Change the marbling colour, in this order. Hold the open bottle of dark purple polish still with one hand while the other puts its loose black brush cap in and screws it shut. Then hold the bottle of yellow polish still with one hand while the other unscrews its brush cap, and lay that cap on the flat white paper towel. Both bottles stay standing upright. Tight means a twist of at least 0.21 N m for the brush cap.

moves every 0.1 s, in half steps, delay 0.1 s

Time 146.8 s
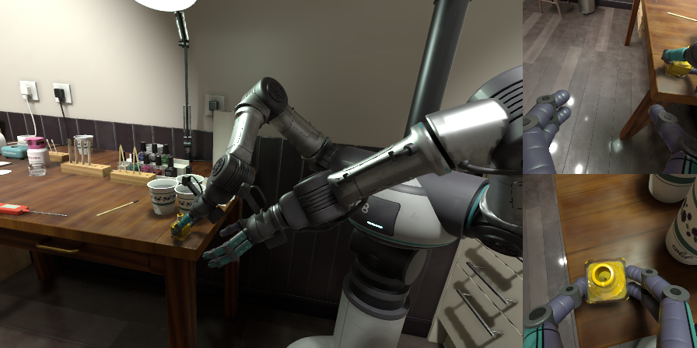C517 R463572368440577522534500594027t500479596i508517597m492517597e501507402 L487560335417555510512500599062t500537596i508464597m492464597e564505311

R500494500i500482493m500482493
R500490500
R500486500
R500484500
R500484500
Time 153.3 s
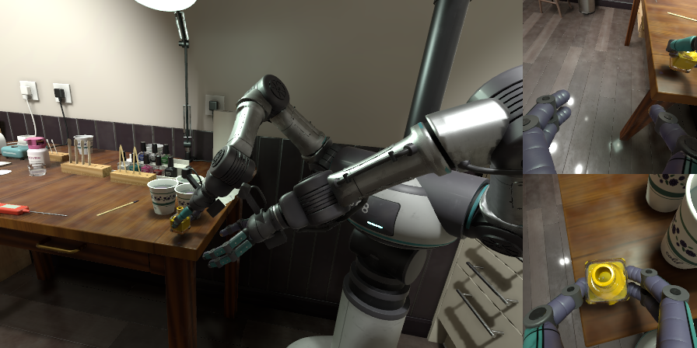C517 R462568368440577522534500594026t500479596i508516596m492516596e502505403 L487560335417555510512500599062t500537596i508464597m492464597e564505311

hold
hold
hold
hold
R481482500
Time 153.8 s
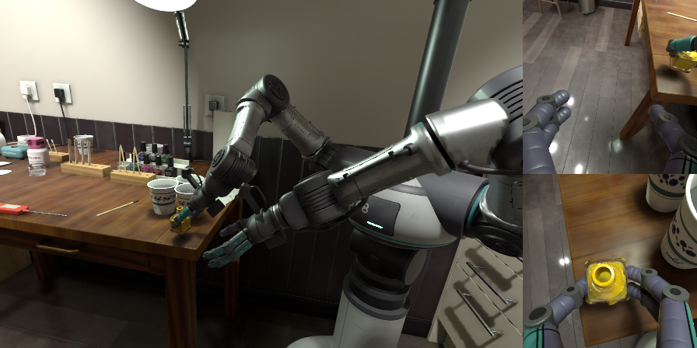C517 R462568368440577522534500594026t500479596i508516596m492516596e502505403 L487560335417555510512500599062t500537596i508464597m492464597e564505311

R459466499500498500500
R443454498
R431446503501496498500
R421446515501496498500
R416454531503496499500
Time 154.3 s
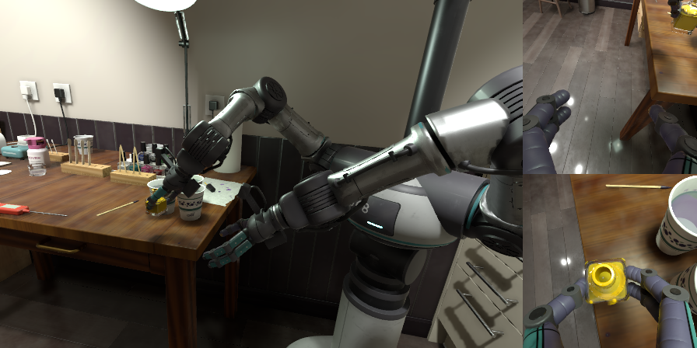C517 R446556369440577521532499595026t500479596i508516596m492516596e500508406 L487560335417555510512500599062t500537596i508464597m492464597e564505311

R419470549503494499500
R422484563501494498500
R426494572501494498500
R433500576
R443510583503496499500
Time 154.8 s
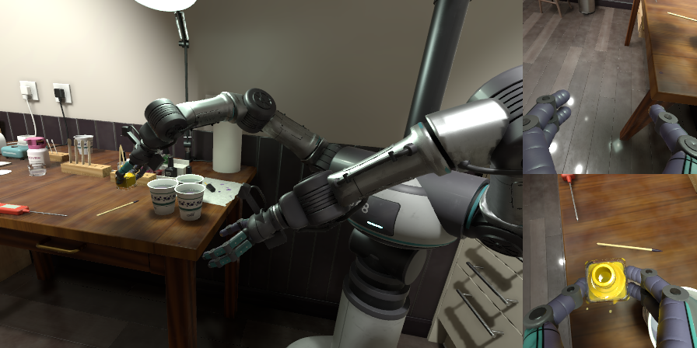C517 R427552384441578519528497596026t500479596i508516596m492516596e495513411 L487560335417555510512500599062t500537596i508464597m492464597e564505311

R455520587503494499500
R473530591
R487538591500496500500
R498542581
R503542569
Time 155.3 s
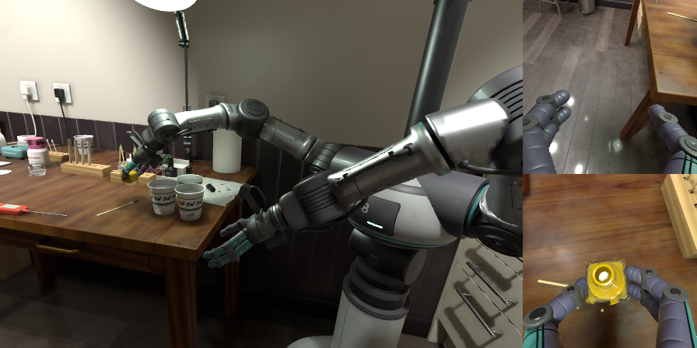C517 R418559408440578518524496597026t500479596i508516596m492516596e493520424 L487560335417555510512500599062t500537596i508464597m492464597e564505311

R504542551
R503538537
R503532523
R502524508
R502514501
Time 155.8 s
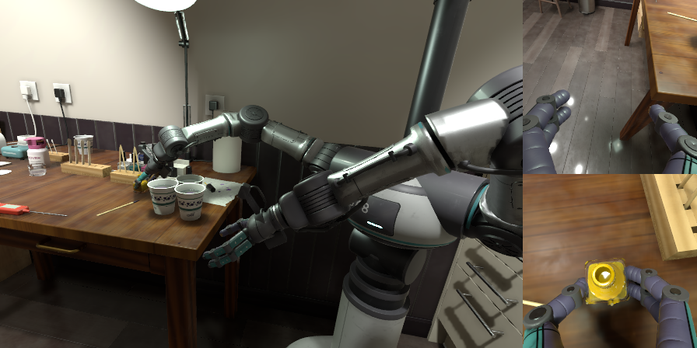C517 R419570419440578518524496597026t500479596i508516596m492516596e494524434 L487560335417555510512500599062t500537596i508464597m492464597e564505311

R500506500
R499502502
R500500500
hold
hold
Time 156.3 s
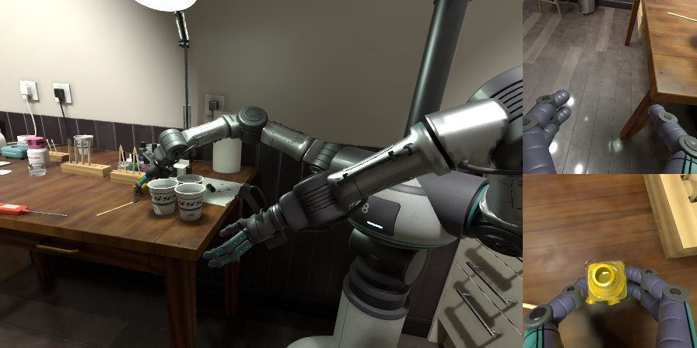C517 R419572419440578518524496597026t500479596i508516596m492516596e494525434 L487560335417555510512500599062t500537596i508464597m492464597e564505311

hold
hold
hold
hold
hold
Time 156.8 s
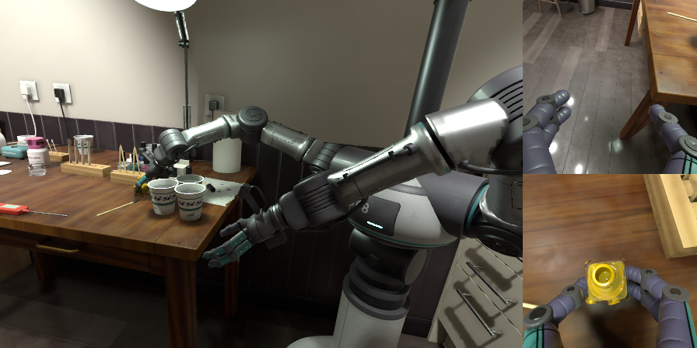C517 R419571419440578518524496597026t500479596i508516596m492516596e494525434 L487560335417555510512500599062t500537596i508464597m492464597e564505311

hold
hold
hold
hold
hold
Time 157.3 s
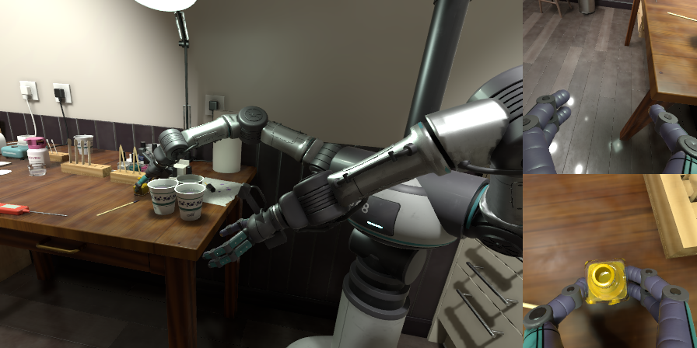C517 R419571419440578518524496597026t500479596i508516596m492516596e494525434 L487560335417555510512500599062t500537596i508464597m492464597e564505311

hold
hold
hold
hold
hold
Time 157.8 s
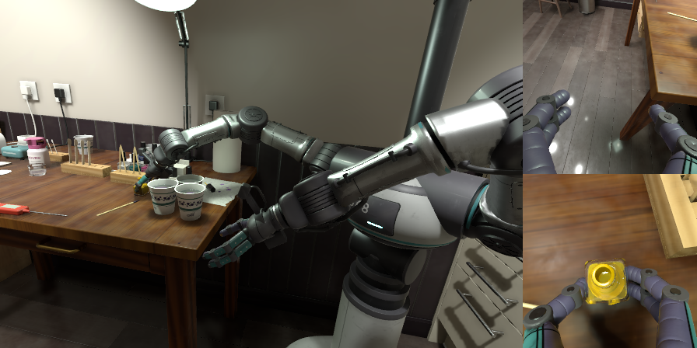C517 R419571419440578518524496597026t500479596i508516596m492516596e494525434 L487560335417555510512500599062t500537596i508464597m492464597e564505311

hold
hold
hold
hold
hold
